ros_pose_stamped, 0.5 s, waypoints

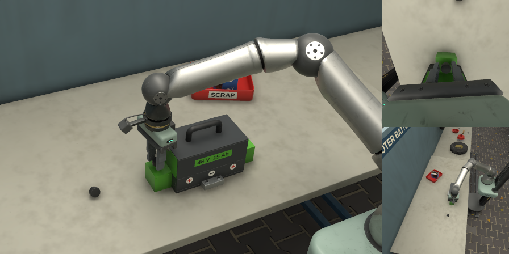R 466 451 924, 0 0 -100, 99 16 0, 30. Camera -519 916 1918, 68 -39 -63, -45 -89 6
pose: {position: {x: 0.4664, y: 0.4505, z: 0.9242}, orientation: {x: -0.647, y: -0.763, z: 0.000, w: 0.002}}
gripper: {position: 0.0303}

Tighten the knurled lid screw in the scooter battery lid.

pose: {position: {x: 0.4638, y: 0.4486, z: 0.9243}, orientation: {x: -0.343, y: -0.939, z: 0.000, w: 0.000}}
gripper: {position: 0.0203}
